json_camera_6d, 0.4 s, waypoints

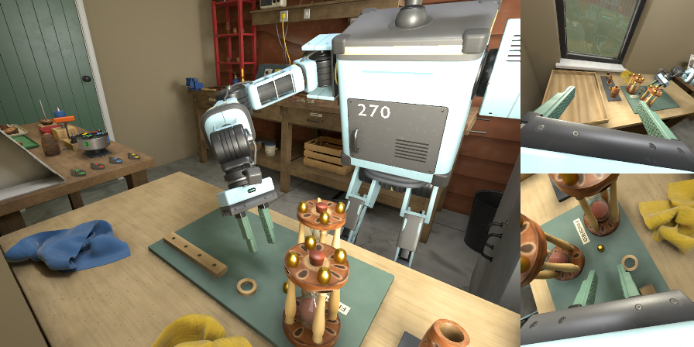R 3 139 564, 30 95 -1, -81 25 -54, 36. L 638 -68 348, -82 49 -29, -50 -38 78, 110. Base. Camera 1230, -1 -91 -40
{"right": {"position": [0.003, 0.139, 0.564], "rotation": [0.511, -0.167, -0.844, -0.805, 0.252, -0.537], "gripper": 0.036}, "left": {"position": [0.638, -0.068, 0.348], "rotation": [-0.277, -0.786, -0.553, -0.496, -0.376, 0.783], "gripper": 0.110}, "base": [0.000, 0.000, 0.000]}

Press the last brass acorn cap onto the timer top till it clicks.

{"right": {"position": [0.045, 0.188, 0.539], "rotation": [0.685, -0.248, -0.685, -0.608, 0.323, -0.725], "gripper": 0.036}, "left": {"position": [0.639, -0.068, 0.348], "rotation": [-0.276, -0.786, -0.553, -0.496, -0.376, 0.783], "gripper": 0.110}, "base": [0.000, 0.000, 0.000]}
